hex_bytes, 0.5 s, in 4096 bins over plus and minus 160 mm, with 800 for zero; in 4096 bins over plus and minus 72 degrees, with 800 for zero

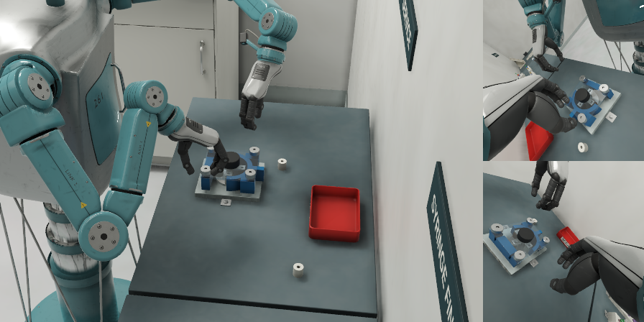R -82 923 1185, 1 100 0, 100 -1 9, 33, tips 15 22 124, 24 71 125, 7 71 125. L 31 909 1357, 0 100 0, 38 0 93, 33, tips 15 -22 124, 24 -71 125, 6 -71 125. Base. Camera 1062, 0 61 80, 100 0 0

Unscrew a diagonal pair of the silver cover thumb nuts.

97782F82A800807806A6D8008008008008008008008008007F87EE8308017FF945A75800800800800800800800800800800800800
